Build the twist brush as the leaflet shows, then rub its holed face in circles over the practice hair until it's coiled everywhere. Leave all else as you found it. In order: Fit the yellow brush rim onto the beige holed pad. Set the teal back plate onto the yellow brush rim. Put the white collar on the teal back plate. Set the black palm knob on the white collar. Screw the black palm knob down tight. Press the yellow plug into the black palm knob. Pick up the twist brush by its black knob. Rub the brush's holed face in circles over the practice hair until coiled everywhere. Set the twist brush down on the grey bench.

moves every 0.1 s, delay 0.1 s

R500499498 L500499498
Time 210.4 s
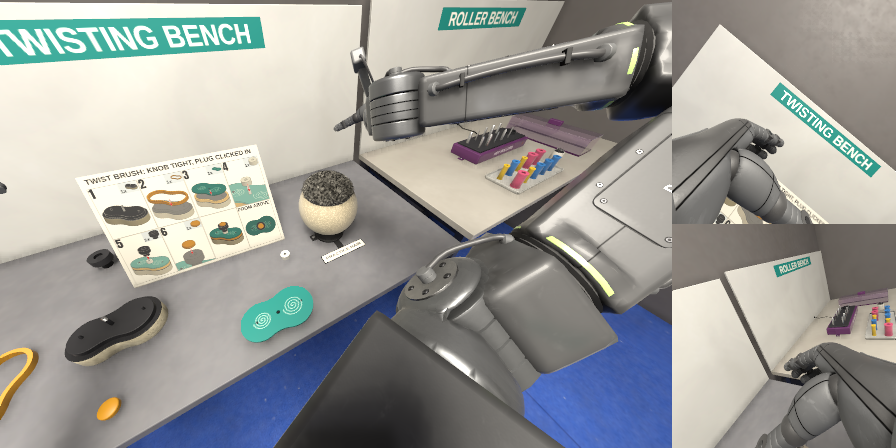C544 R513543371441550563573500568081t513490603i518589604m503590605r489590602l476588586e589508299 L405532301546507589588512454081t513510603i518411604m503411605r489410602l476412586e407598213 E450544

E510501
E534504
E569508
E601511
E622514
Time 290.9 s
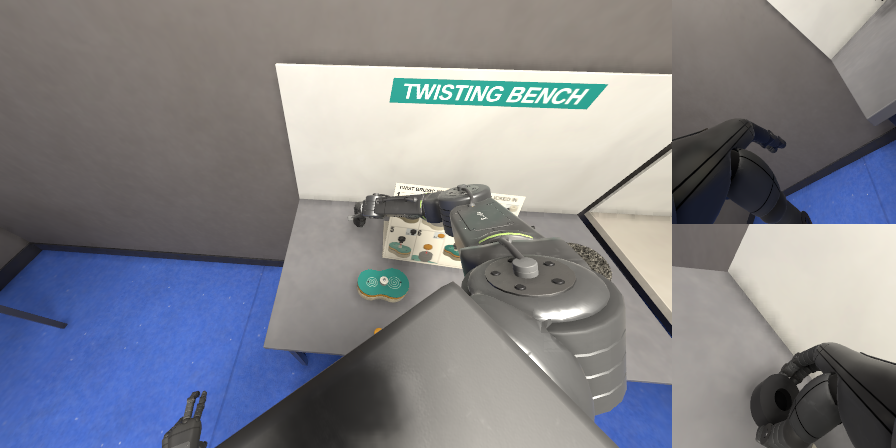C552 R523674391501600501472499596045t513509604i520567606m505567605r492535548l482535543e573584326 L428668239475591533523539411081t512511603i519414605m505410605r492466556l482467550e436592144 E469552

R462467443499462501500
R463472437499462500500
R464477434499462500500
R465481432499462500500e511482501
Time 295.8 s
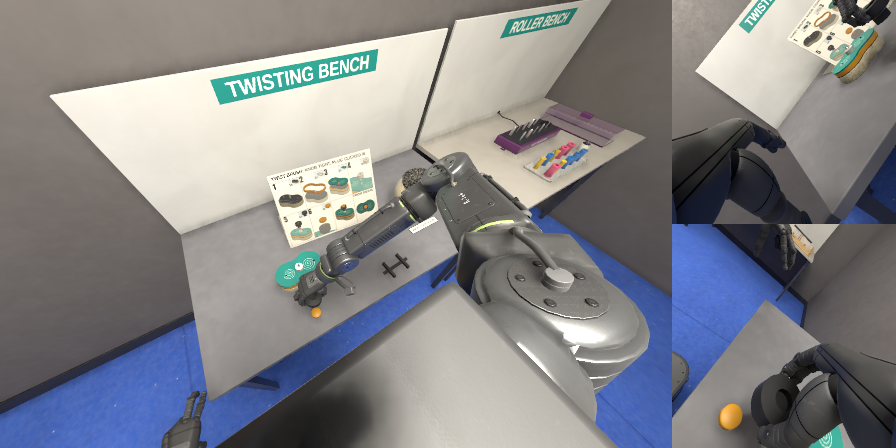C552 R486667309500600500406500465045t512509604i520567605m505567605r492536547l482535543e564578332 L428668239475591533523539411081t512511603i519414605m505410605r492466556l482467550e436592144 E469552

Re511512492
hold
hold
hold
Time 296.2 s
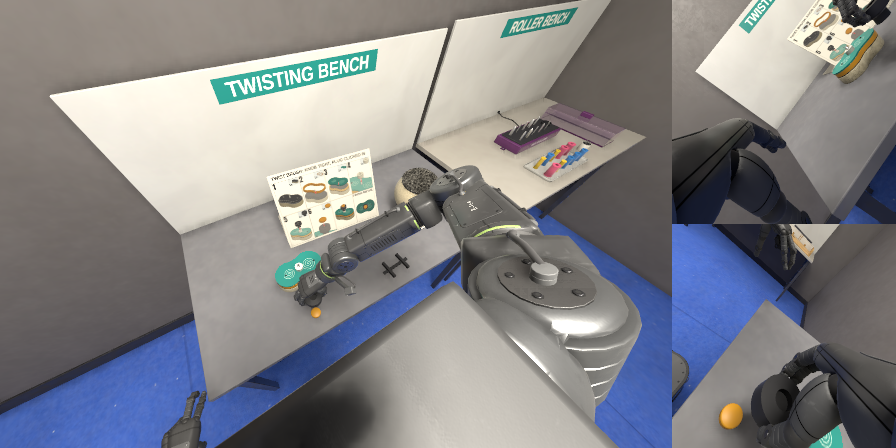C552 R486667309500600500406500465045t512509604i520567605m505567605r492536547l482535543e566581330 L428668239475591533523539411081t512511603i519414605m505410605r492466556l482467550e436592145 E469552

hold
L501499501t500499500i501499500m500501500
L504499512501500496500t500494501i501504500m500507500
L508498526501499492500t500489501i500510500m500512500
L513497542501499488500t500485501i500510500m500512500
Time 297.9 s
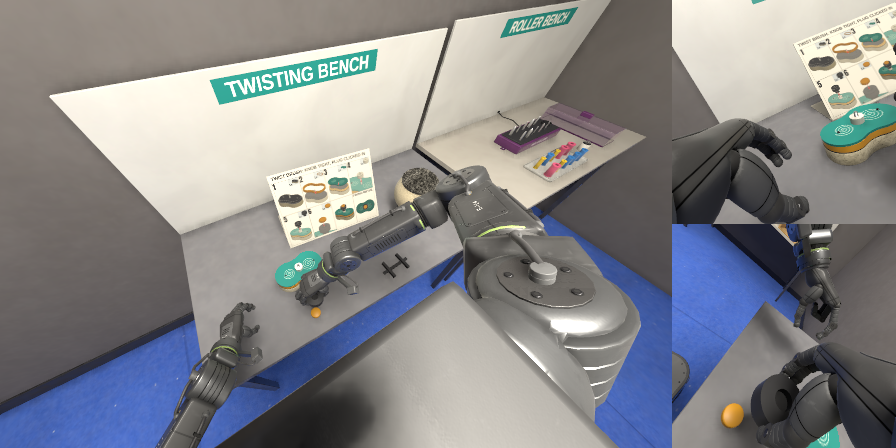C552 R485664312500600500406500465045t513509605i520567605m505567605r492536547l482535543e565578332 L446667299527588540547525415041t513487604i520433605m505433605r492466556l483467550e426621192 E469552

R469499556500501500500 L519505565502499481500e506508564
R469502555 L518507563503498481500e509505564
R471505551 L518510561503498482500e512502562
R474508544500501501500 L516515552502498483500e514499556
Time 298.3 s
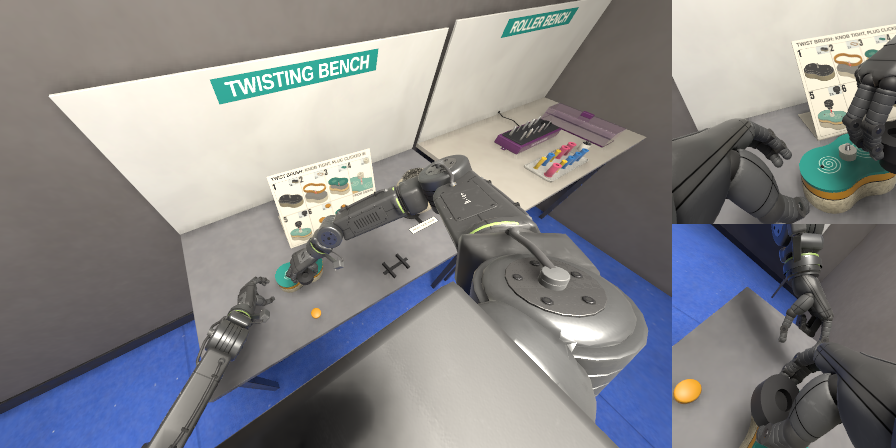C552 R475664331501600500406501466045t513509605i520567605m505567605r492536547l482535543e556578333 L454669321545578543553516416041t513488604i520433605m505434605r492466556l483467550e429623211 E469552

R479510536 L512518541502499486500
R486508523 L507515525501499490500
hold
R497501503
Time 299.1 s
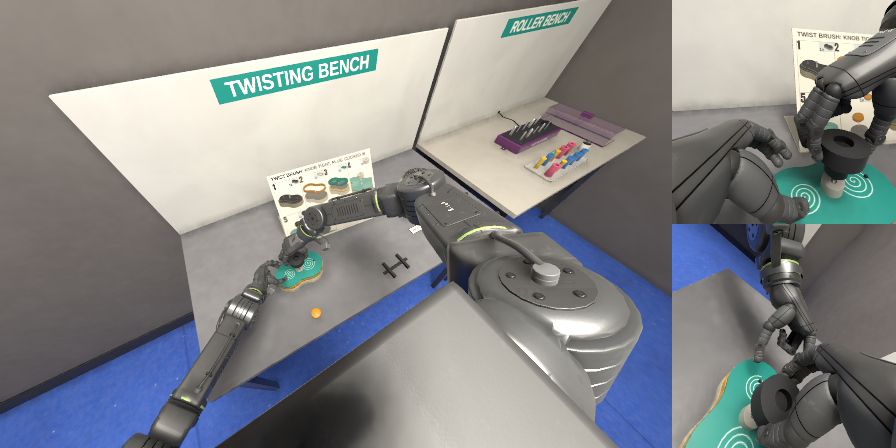C552 R469667341500600500406500467045t513509605i520567605m505567605r492536547l482535543e549584332 L457674332555571545555510417041t513488604i520433605m505434605r492466556l483467550e432622223 E469552

hold
R501500498 L502506500
R502501498 L504512501
R502504499 L505516502
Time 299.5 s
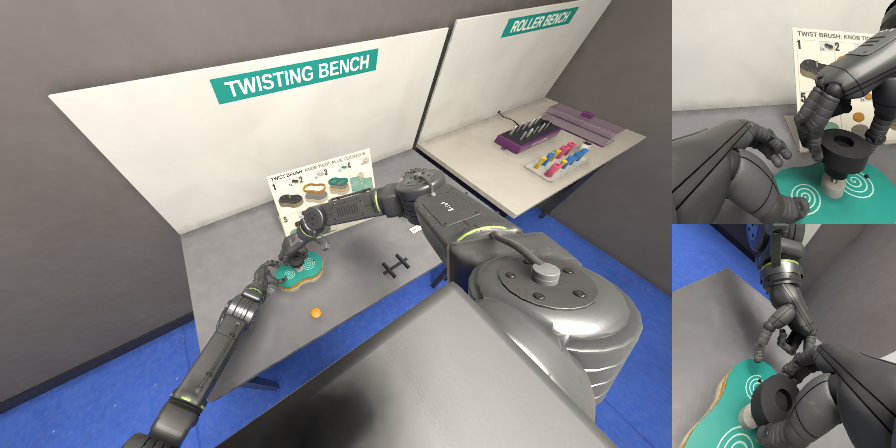C552 R469668341500600500406500467045t513509605i520567605m505567605r492536547l482535543e549584331 L457675333555571545555510417041t513488604i520433605m505434605r492466556l483467550e433622224 E469552

R501506499 L505516502
R500507499 L504514501
R500507498 L503512501
R500506499 L501510500
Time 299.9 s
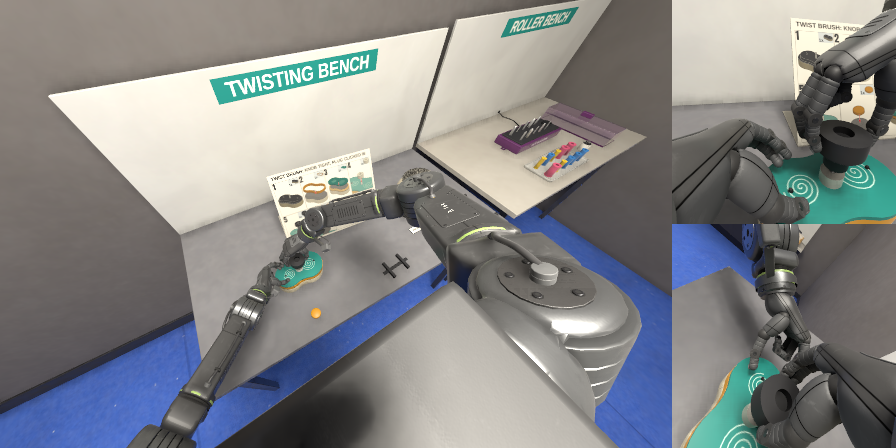C552 R469670341500600500406500467045t513509605i520567605m505567605r492536547l482535543e549585330 L458680334555571545555510417041t513488604i520433605m505434605r492466556l483467550e436623226 E469552

R500506499 L501508499
L501507499
L501508498
hold
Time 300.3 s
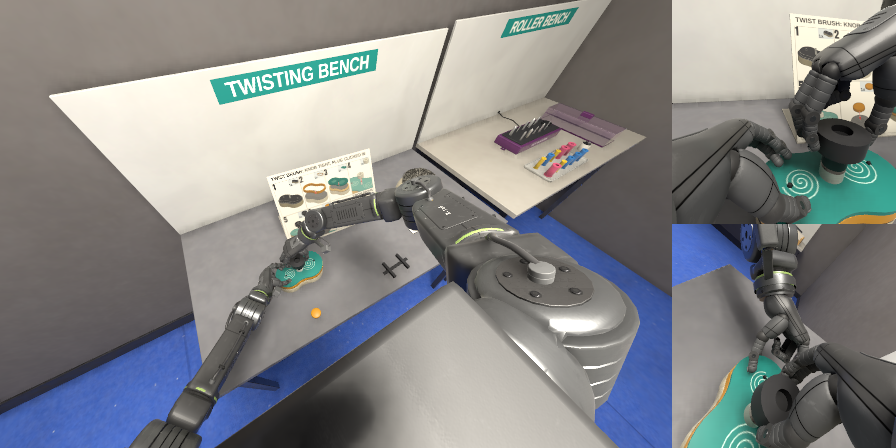C552 R469671342500600500406500467045t513509605i519567605m505567605r492536547l482535543e548586331 L458681334555570545555510417041t515487604i520433605m506433605r492466556l483467550e437623228 E469552

Lt496501500
hold
L501507500499500501500t495502500m498501501
Lt494502500
Lt493502500
R500502499500501500500 Lm497501501
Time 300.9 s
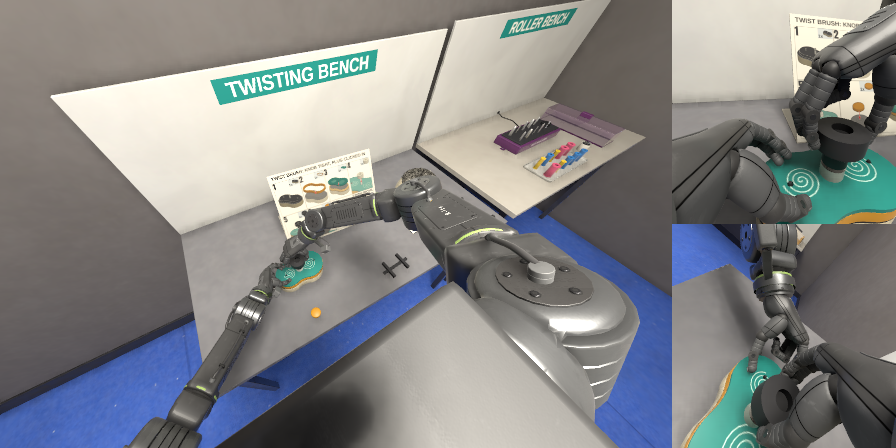C552 R469671342500600500406500467045t512509605i519566605m505566605r492536547l482535543e548587331 L458682335555570545555510417041t516487604i520433605m507433605r492466556l483467550e436622229 E469552

R500502499500508500500 Lt492502500
R500502499500515500500
R500502500500521500500 Lt491502500
R500502500500525500500e497478510 Lm497501501
R501502500500526500500e493476511 Lt491502500
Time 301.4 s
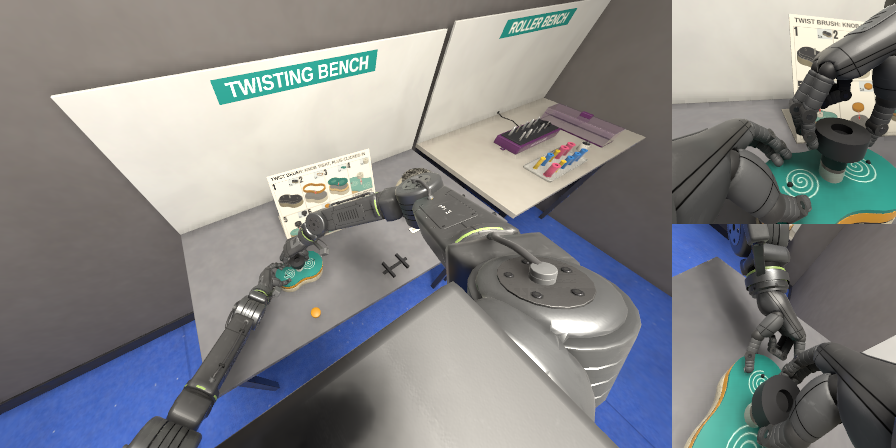C552 R469671342500600501402500481045t512508605i520566605m505566605r492536547l482535543e548583333 L458681335555570545555510417041t515487604i520433605m506433605r492466556l483467550e436622230 E469552

R501502498499526500500 Lt490502500
R500502497498530501500 L500508499t490503500m497501502
R500502498499536501500
R500502500500542501500 Lt489503500
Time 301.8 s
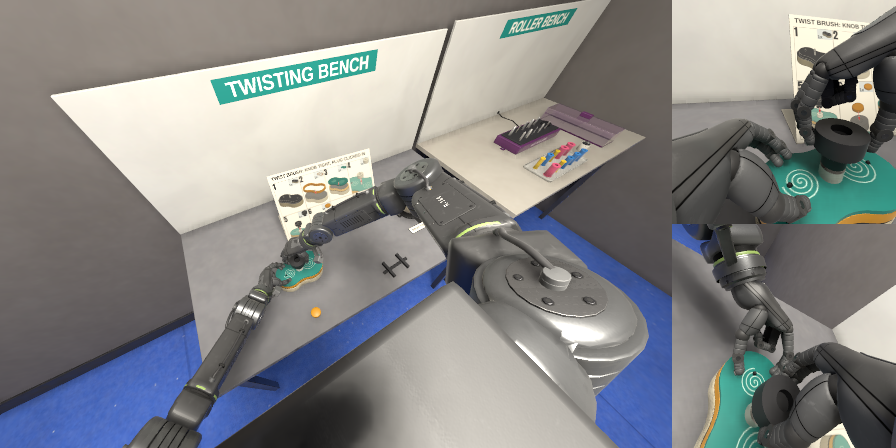C552 R469671341501600499401501515045t508509604i519566605m505567605r492536547l482535543e551583332 L458681335555570545555510417041t514488605i520433605m505435605r492466556l483467550e436622229 E469552

R501502502501550500500t508520497i500491499m500492499 Lt489502499
R501502503502561500500t510520497m500491499
R502501503502570500500e494548465 Lm498500501
R502501502502576501500
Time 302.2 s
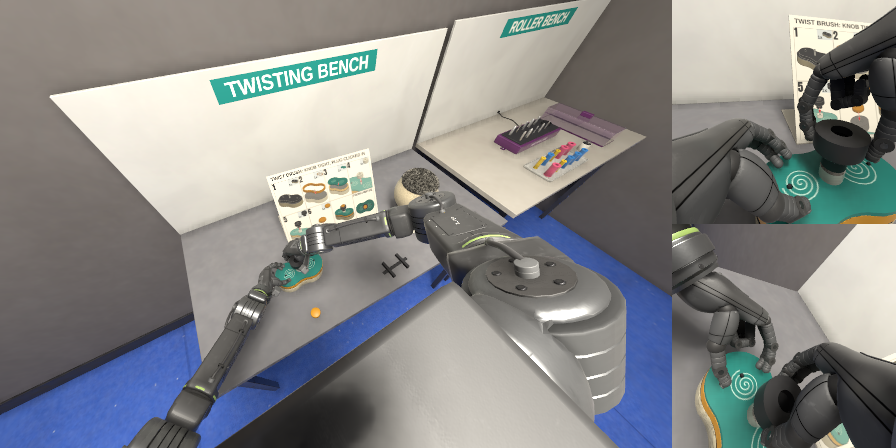C552 R469671342501600499420502559045t510509604i520567605m505567605r492536547l482535543e555599323 L458681335555570545555511417041t514488605i520433605m505434606r492466556l483467550e436622229 E469552

R502501501502566501500 Lt489502499m498499501
R501501500501545501500t503519497 Lm499499501
R500501499501523500500
hold
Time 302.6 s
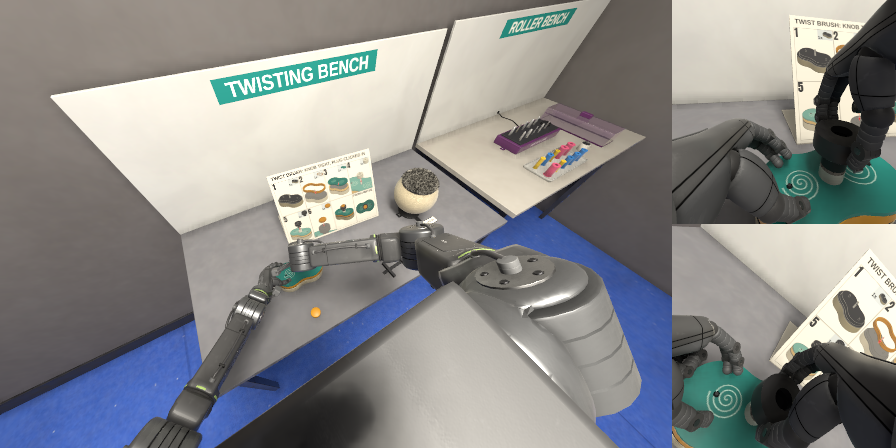C552 R470671343500600500474500597045t514509604i520567605m505567605r492536547l482535543e550607316 L458681335555570545555510417041t514488605i520433605m505434606r492466556l483467550e437622229 E469552

Lt488502499
Lt488502498m498499500
hold
Re500504496 Lt487502498
Re501514484
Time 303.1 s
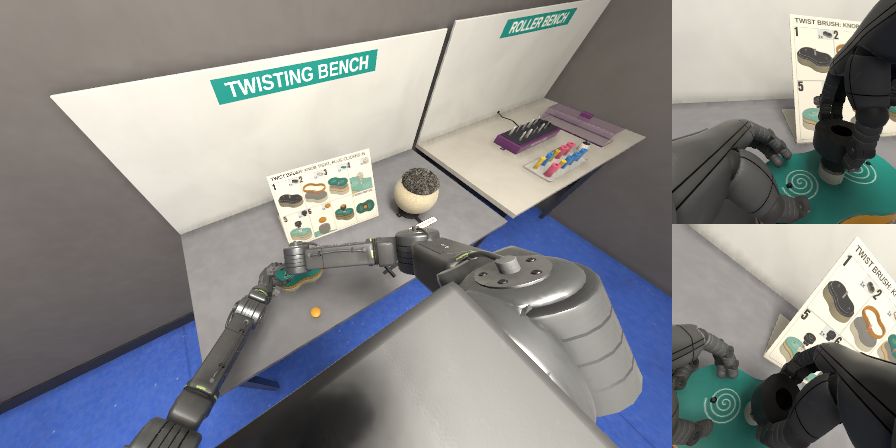C552 R469671343500600500476500597045t514509604i520567605m505567606r492536547l482535543e549608315 L458681335555570545555510417042t514488604i520433605m505434605r492466556l483467550e436622229 E469552

R499501500e501523471
Re500530461 Lt487502499
Rt501519498e496531455 Lm499499502
Re493530452 Lt486502499
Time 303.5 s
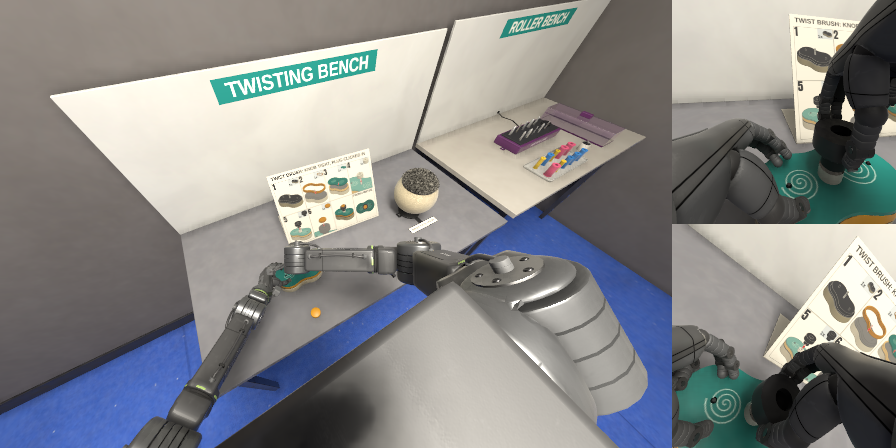C552 R469671343500600500476500597045t513509604i520567605m504567606r492536547l482535543e549616305 L458681335555570545555510417042t514488604i520433605m505433605r492466556l483467550e436622229 E469552

Re488528449
Re484524448
Re485518458
R501502500
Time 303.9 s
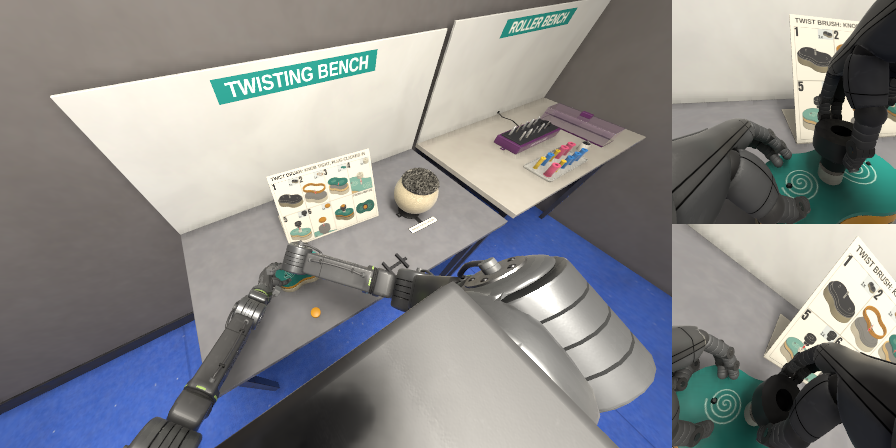C552 R469671343500600500476500597045t512509605i520567605m504567606r492536547l482535543e545623291 L458681335555570545555510417041t514488604i520433605m505434605r492466556l483467550e436622229 E469552

Lt485502499
hold
hold
R500501500t502518498m501492499 Lm499499501
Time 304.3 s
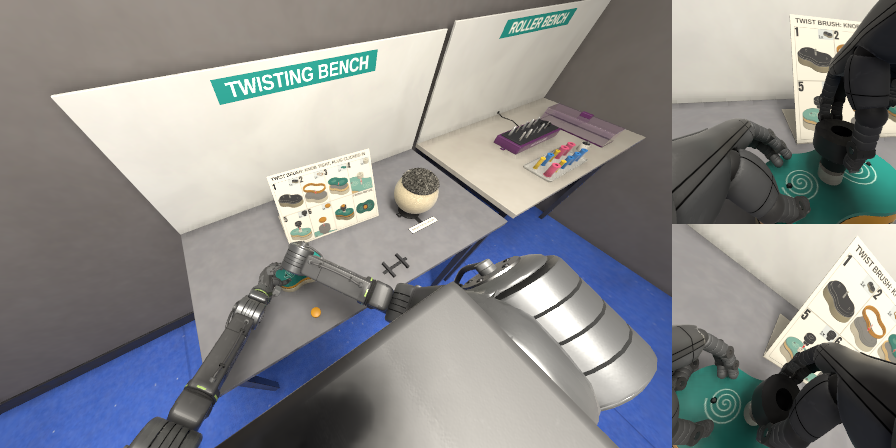C552 R470671343500600500476500597045t513509605i520567605m505567606r492536547l482535543e544624288 L458681335555570545555510417041t514487605i520433605m505434605r492466556l483467550e436622229 E469552

R499499499500498500500t501509499i499495499m500496499
R499498498500494500500t500499500i500501500m499500500 Lt484503498
R499498498500476500500m500501500
R499498498500457500500t500498500i500501500m500501500
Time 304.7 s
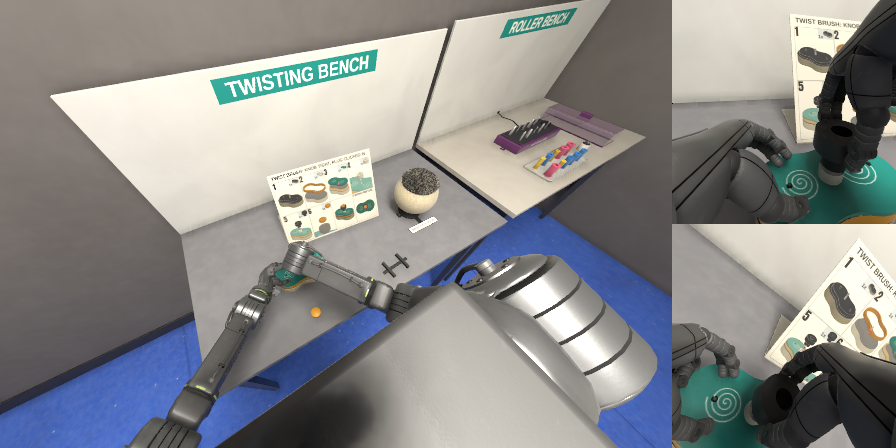C552 R469671342500600500465500594049t513508605i520570605m504570606r492536547l482535543e546624288 L458681335555570545555510417041t514487605i520433605m505434605r492466556l483467550e436622229 E469552

R499498498500441500500t500497500i500501500m501501500
R500499499499434501500t500496500i500503500m500502500 Lt484503497
R500499499499432501500t500497500
R501499500499431501500m500501499
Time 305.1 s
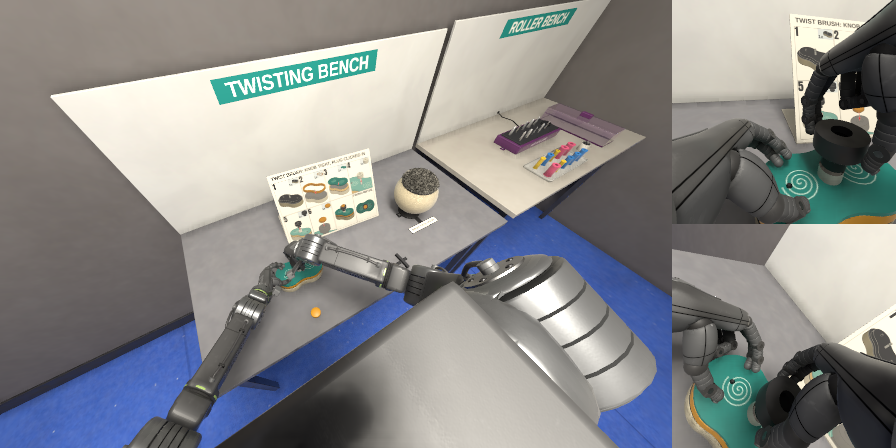C552 R469671341501600500418501557054t513505605i520572605m504572606r492536547l482535543e557617302 L458681335555570545555510417042t513488604i520433605m505433606r492466556l483467550e436622229 E469552

R502499502499432501500
R502498503499432501500t500501500m501501500r500498502l500499501
R502498503499432502500m501501500r500498505l501498503 Lt485503499
R500497502499431502500r500499504l500499504
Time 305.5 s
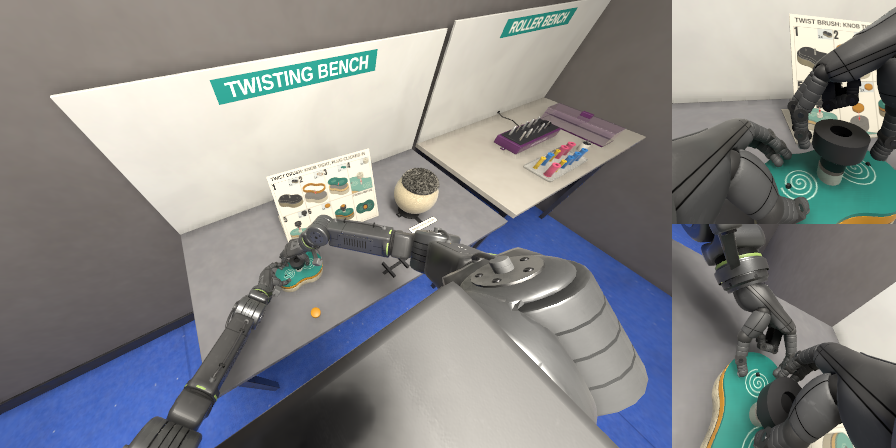C552 R470671341502600501401502487055t513505605i520572605m505573605r492534549l482534544e555606316 L458681335555570545555510417042t513488604i520433605m505433606r492466556l483467550e436622229 E469552

R499497501499430502500r500500503l500499503
R498497500498433502500r500500502l501498503 Lm499500500
R498497500498451502500l501498503
R499497499498471501500r500500502
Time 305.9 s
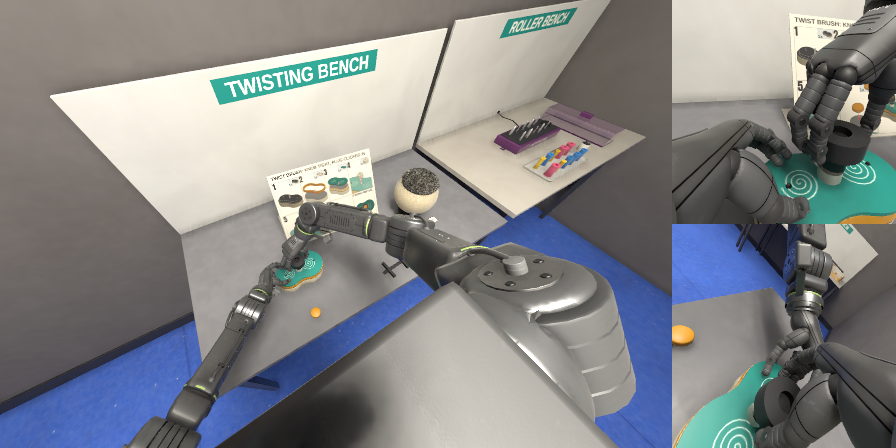C552 R470671341500600501433500426055t513505605i520572605m505573605r492534552l482532548e539601321 L458681335555570545555510417042t513488604i520433605m505433606r492466556l483467550e436622229 E469552

Lt485503499m499501500
Rr500500502l500501501
hold
Rt499501500r500500502 Lt486504499
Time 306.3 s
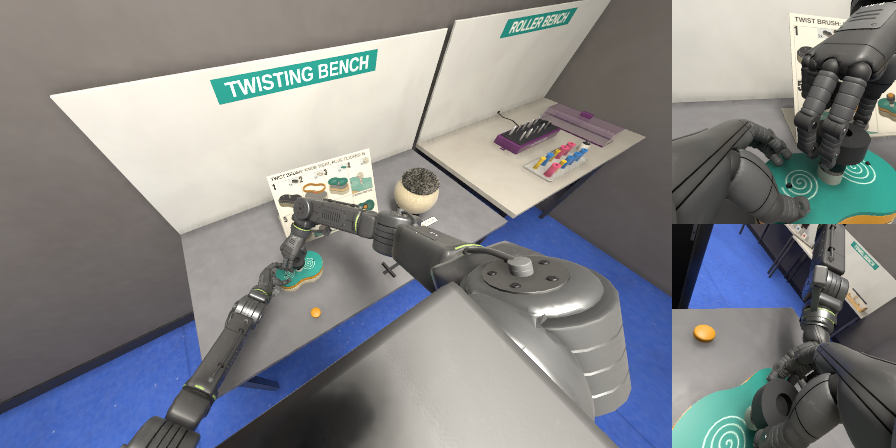C552 R470670341500600500441499419055t513505605i520572605m505573605r492534555l482533550e536600321 L458681335556570544555509417041t513487605i520433605m505433605r492466556l483467550e436622229 E469552

Rr500500501 Lt486504498
Rt499502499
R499501501
Lm499501500
R498501501
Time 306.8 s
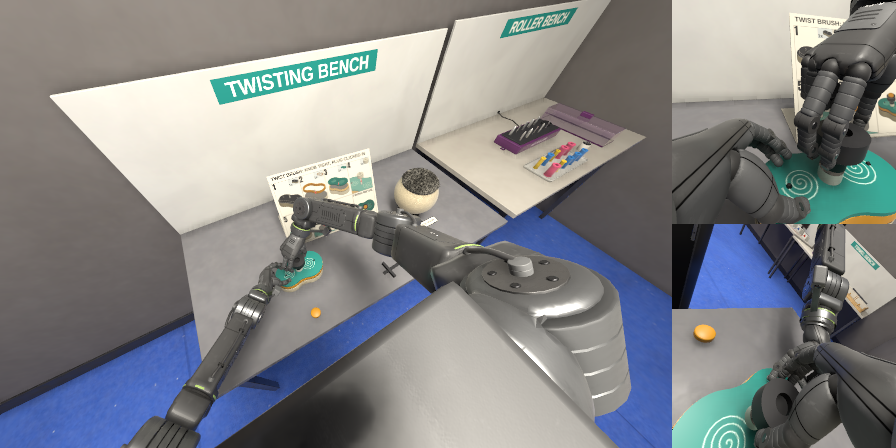C552 R469671341500600499441499419055t513505604i520572605m505573605r492534555l482533550e535600321 L458681335555570545555510417042t513488604i520433605m505433605r492466556l483467550e436622229 E469552

Rt499502500
Lm499502500
Lt487503499
Rt499502501
Rt499503501
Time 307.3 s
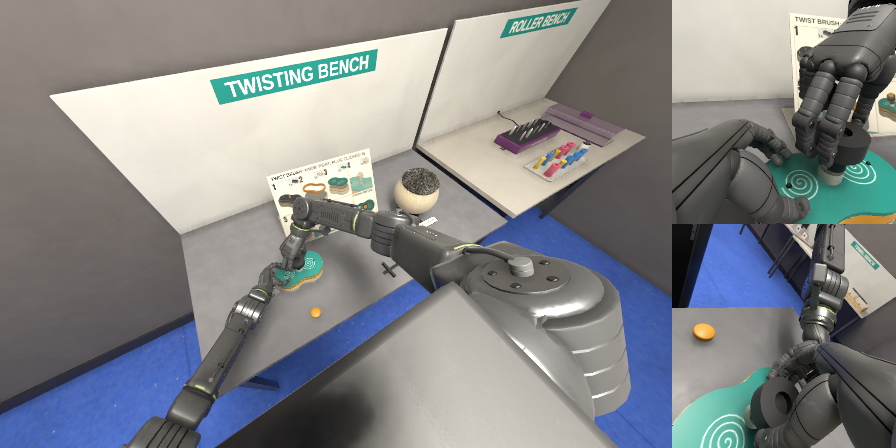C552 R469671341500600500441500419055t513505604i520572605m505573605r492534555l482533550e535600321 L458681335555570545555509417042t513488604i520433605m506433605r492466556l483467550e436622229 E469552

R500500500t500502500i500494500m500495500
R500500501500502500500t500501500
R500501502500504500500t500499500m500495500
R500501502500505500500t500499500i500495500m500495500
R500501501500517500500i499500500m500495500e517502501
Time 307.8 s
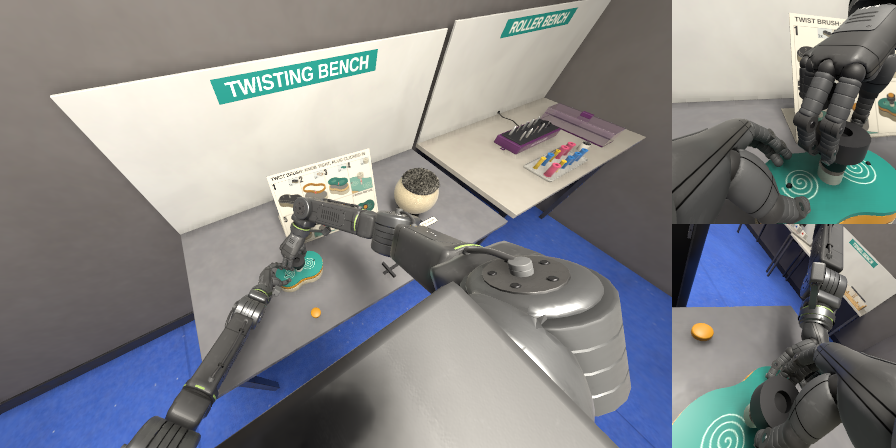C552 R469671342500600500439500421050t513505604i520567605m505568605r492534555l482533550e536600321 L458681335555570545555510417042t514488604i520433605m506433605r492466556l483467550e436622229 E469552

R500501501501537500500t500501500i499500500m500498500 Lm498503501
R500502501501558499500t500509500i499496500m500497499r500500499
R501501501500571500500t501518499i499491499m500493498r500500497l500500498 Lt487503499
R501500501500576501500t501524497i499488498m500489497
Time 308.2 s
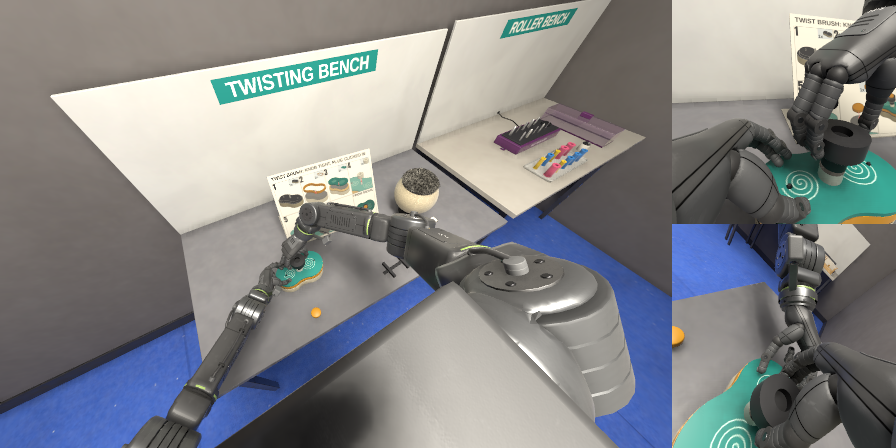C552 R469671342502600501409502459047t512508604i520567605m505567605r492534554l482533549e549603320 L458681335555570545555510417042t513488604i520433605m505434606r492466556l483467550e436622229 E469552

R500499499500577502500i499487498l501500498 Lt488502499m498502500
R499499499500577503500t502522497i499485498m499486497r500500498l501501498
R498499500501577503500r500500498
R499499501501578502500t505522497i499486498r500500498l500500498
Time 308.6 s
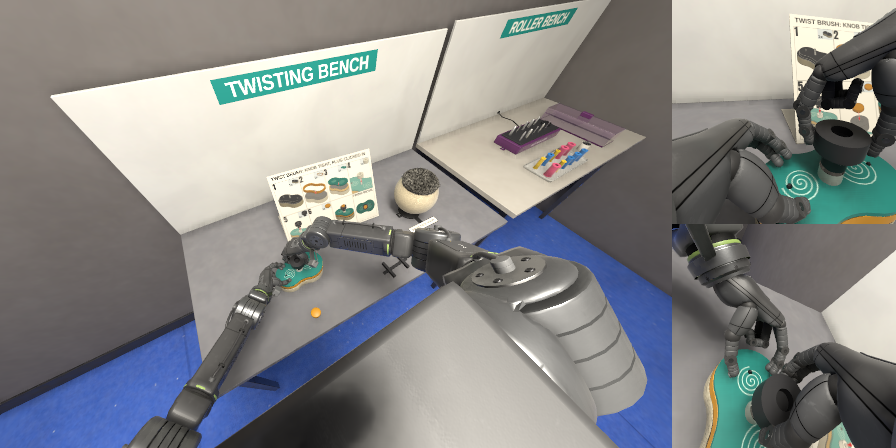C552 R469671342502600499408502538045t509508604i520566605m505566605r492534552l483534547e558610311 L458681335555570545555510417042t513488604i520433605m505434605r492466556l483467550e436622229 E469552

R500499501502579501500t506523496m500488497r500500498l500500498
R500499501502580501500
R501499501502580500500t506524496i499488498r500500498l500500498
R500498500502567500500
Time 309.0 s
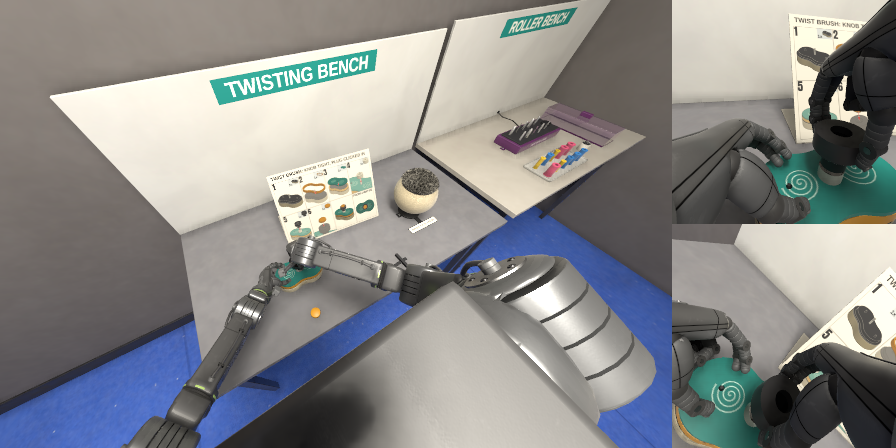C552 R469671343500600498466501594045t510507604i520565605m505565605r492534549l482534545e547622294 L458681335555570545555510417042t513488604i520433605m505433605r492466556l483467550e436622230 E469552

R500498499502545500500 Lt489502500
Rt506525496r500501499l500501499
Lm499503500
hold
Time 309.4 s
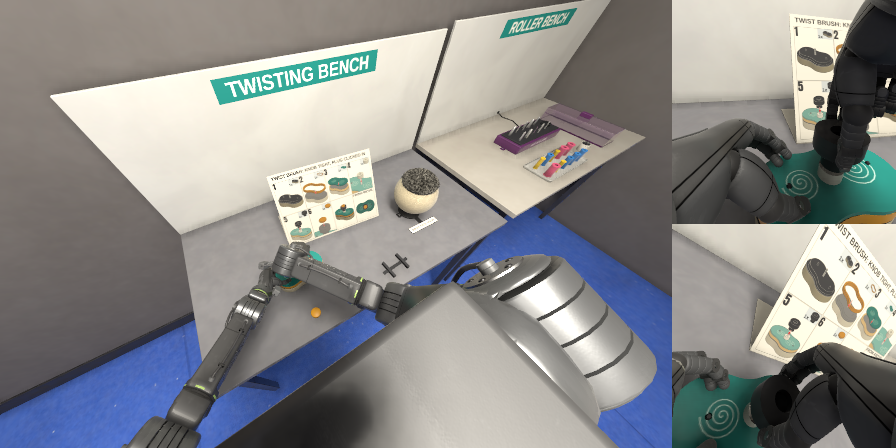C552 R470671343500600500504500600045t512508604i520566605m505565605r492534548l482534543e538624288 L458681335555570545555510417041t514487605i520433605m505433605r492466556l483467550e436622229 E469552

Lt489503499
Rr499501499l500501500
R498498499500499500500t503512499i499494499m500494498r500501500
R498498498500498500500t499500500i500499500m500499500r500499500l500499500
R497498498500486500500t500499500i500501500m500501500r500499500l500499500e513498508
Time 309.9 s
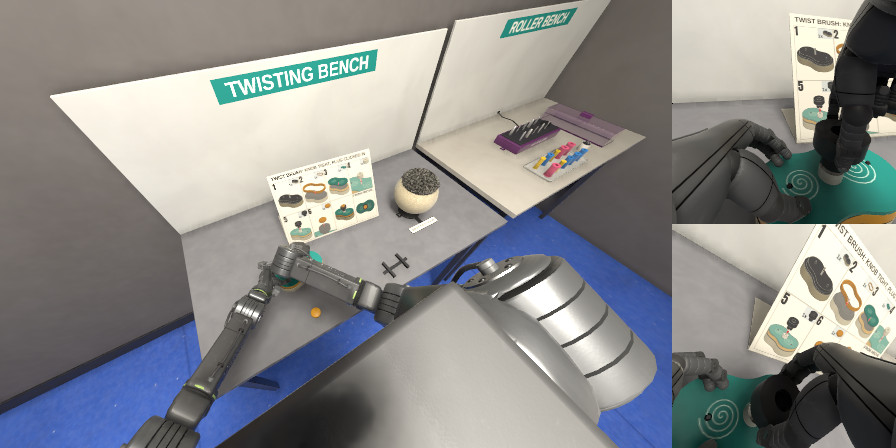C552 R469671343500600500504500600047t512507604i520567605m505566605r492535548l482535543e538624288 L458681335555570545555510417042t514488605i520433605m505434605r492466556l483467550e436622229 E469552

R497498498500466500500t500498500i500501500m500501500 Lt489503499
R498499498500447500500t501498500i500501500m500501500 Lt489503498
R500500498500436500500t501497500i500502500m500501500
R501500499500431500500i500505500m500505500r500500502l501499503e549474545
